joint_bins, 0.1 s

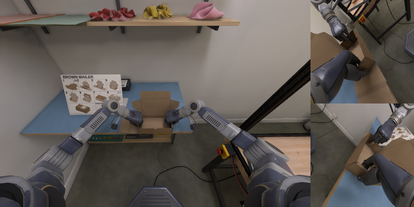R joints 44 58 -84 80 85 -62 -68, 517 -106 837, 21 0 -98, -1 100 0, 7, tips 15 34 125, 24 57 126, 7 56 126, -10 40 65, -21 39 60. L joints 44 52 -75 80 79 -72 -68, 505 117 837, 14 0 -99, 0 100 0, 0, tips 15 -38 125, 16 -60 126, 6 -43 73, -10 -40 66, -22 -39 59. Torso joints 575. Base. Head 0 45. Camera 114 0 1439, 70 0 -71, 0 -100 0

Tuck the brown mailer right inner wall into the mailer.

128 128 128 128 128 128 128 0 129 142 123 127 125 126 127 122 125 127 128 127 128 129 127 128 128 128 128 128 128 128 0 128 127 128 128 131 128 128 128 128 128 128 128 128 128 128 128 128 128 128 128 128
